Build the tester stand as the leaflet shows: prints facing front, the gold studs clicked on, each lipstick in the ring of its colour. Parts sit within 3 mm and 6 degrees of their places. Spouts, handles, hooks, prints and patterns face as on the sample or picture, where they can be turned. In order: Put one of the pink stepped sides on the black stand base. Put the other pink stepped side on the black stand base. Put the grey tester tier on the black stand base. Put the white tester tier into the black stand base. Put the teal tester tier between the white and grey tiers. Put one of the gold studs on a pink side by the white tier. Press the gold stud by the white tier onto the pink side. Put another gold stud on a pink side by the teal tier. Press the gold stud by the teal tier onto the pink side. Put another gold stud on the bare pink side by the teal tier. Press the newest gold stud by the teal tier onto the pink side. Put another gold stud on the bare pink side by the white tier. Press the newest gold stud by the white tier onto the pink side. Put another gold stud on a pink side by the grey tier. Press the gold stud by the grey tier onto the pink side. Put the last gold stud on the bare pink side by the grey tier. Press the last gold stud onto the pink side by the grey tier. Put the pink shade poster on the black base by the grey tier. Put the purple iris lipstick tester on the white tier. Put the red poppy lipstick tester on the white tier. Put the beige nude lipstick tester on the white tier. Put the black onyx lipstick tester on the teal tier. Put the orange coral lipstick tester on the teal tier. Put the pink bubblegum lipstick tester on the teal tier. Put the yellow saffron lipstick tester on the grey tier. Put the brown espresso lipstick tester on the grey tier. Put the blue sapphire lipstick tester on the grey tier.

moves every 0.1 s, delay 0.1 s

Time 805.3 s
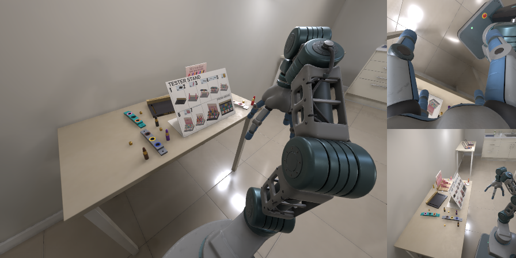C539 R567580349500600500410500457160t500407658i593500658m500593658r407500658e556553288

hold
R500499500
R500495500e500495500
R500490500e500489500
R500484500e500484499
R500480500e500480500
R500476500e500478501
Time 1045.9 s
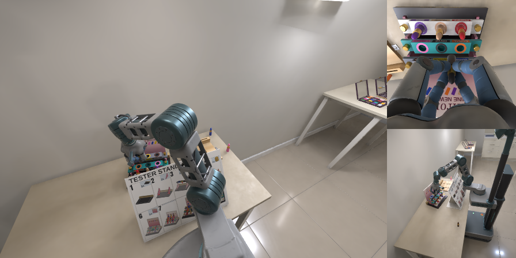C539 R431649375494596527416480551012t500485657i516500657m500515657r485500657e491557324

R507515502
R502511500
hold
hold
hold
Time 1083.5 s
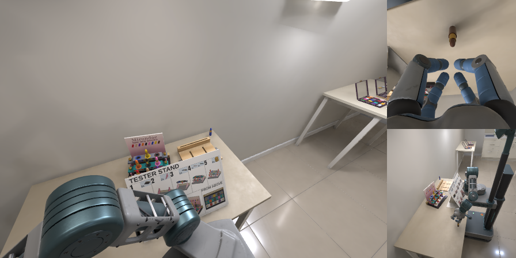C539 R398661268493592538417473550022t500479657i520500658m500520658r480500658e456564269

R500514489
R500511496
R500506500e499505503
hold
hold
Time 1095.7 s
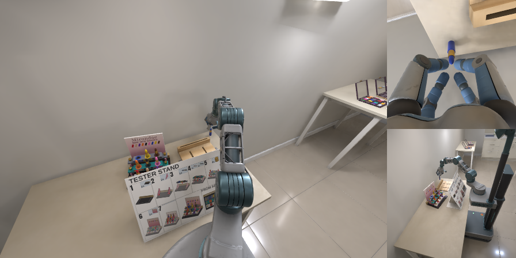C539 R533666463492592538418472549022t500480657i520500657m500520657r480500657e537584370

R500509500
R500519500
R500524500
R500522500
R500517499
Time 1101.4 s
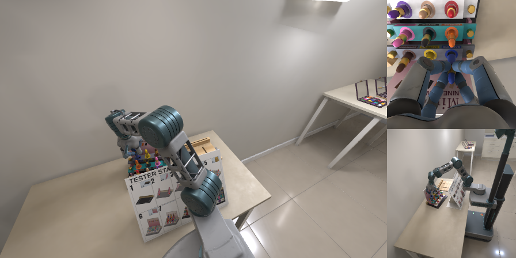C539 R418649383494597526417481552012t500485657i515500657m500516657r484500657e477562328

R500500500
hold
R500502500501500500500
R500504500
R500506500501500500500
R500506500501500500500
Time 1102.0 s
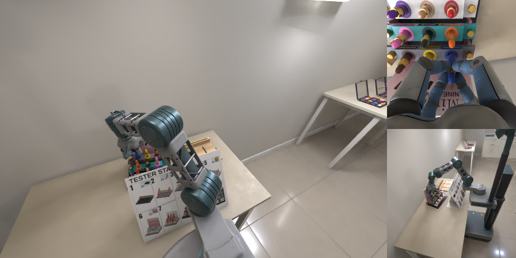C539 R418650383494596527417481552012t500485657i515500657m500516657r484500657e477562328

R501506500
R500506500
R500506500
R500506500
R500505500
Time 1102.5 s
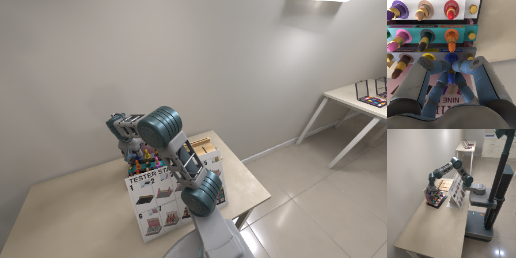C539 R418653383494596527417480552012t500485657i515500657m500516657r484500657e476563328

R500505500
R500506500
R501505500i491501495m499488494r512501494
R501503500
R500500500i491501495m499488494r512501494
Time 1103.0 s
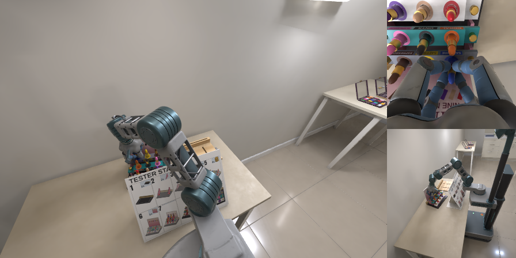C539 R418655384494596527417480552011t500485657i515500656m500516657r484500657e476563329

Ri491501496m499489495r512501494
Ri491501496m499488495r512501494
Ri491501496m499488495r512501494
Ri491501495m499488494r512501494
Ri491501495m499488494r512501494
Rt500504498i494501497m499492496r508501496
Rt500501499i499500499m500498499r502500499
R500499500t500498500i502500500m500502500r498500500
Rt500496500i504500500m500504500r496500500
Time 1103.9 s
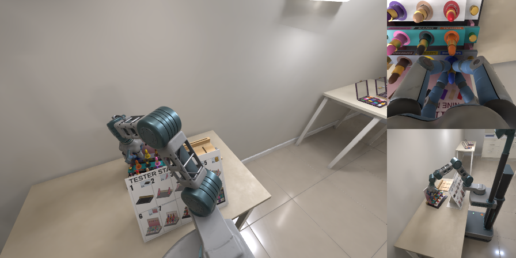C539 R418655383494596527417480552014t500484657i516500657m500517658r483500657e476563329

R500496500
R500488500i502500500
R500482500t500498500
R500481500
R500485500i501500501
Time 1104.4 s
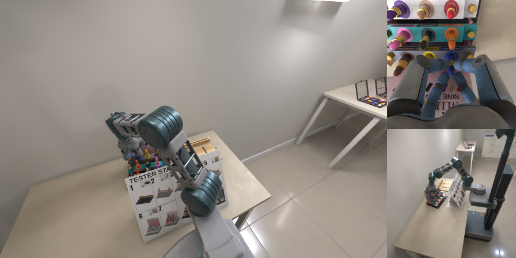C539 R418649383494596527417480552021t500480657i519500657m500520657r480500657e477562327

R500491500r499500501
hold
hold
R503490495499500500500t500497500i503500500m500503500r498500500
R507479487498500499500t500485500i515500500m500515500r486500500
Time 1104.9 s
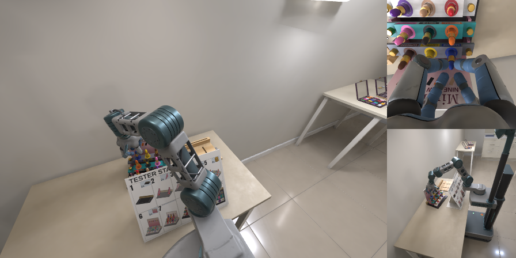C539 R419645383494596527417481552022t500479657i521500658m500520657r479500658e479561326

R514473475496500499500t500476500i524500500m500524500r476500500
R519474464494500499500r479500500
R522474460493500499500
R522475461493500498500
R517480468494500498500
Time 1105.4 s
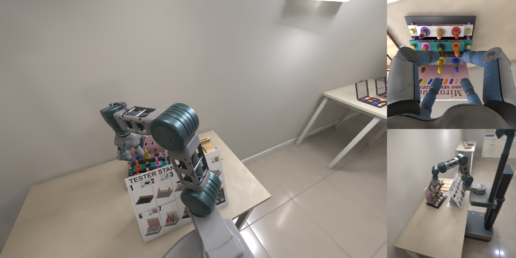C539 R427633367495598519417486553068t500456657i543500658m500543657r457500658e488556320

R512486477495500498500
R507493488
R502498496
hold
hold
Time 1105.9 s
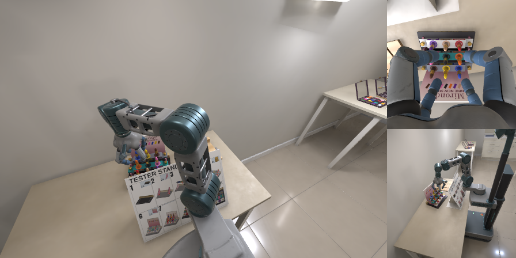C539 R431628359497599514416490554070t500455657i544500658m500544657r456500658e495554315

hold
hold
hold
hold
hold
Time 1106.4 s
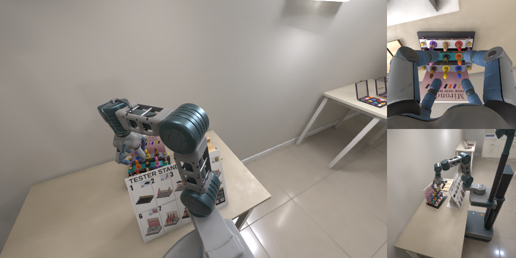C539 R431628359498599514416490554070t500455657i544500658m500544657r456500658e495554316

hold
hold
hold
hold
hold
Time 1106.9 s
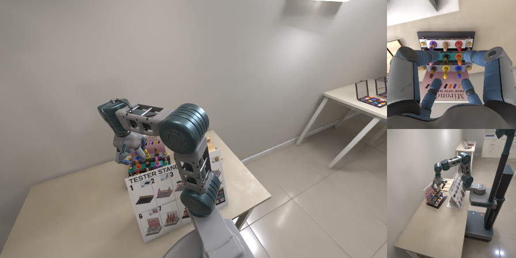C539 R431628359497599514416490554070t500455657i544500658m500544657r456500658e495554316

done
